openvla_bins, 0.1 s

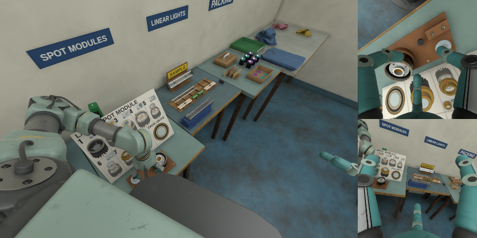R 352 53 309, -63 -54 55, 77 -32 56, 142, tips 0 -82 147, 71 41 147, -71 41 147. L -135 226 665, 0 64 77, -71 54 -45, 61, tips 0 48 146, 31 -18 137, -28 -16 135. Base. Head 25 50. Camera 758, 0 -64 -77

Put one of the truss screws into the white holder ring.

128 128 128 128 128 128 255 128 128 128 128 128 128 128 128 128 125 132 126 128 119 117 73 128 125 125 126 130 128 130 129 128 128 128 128 128 128
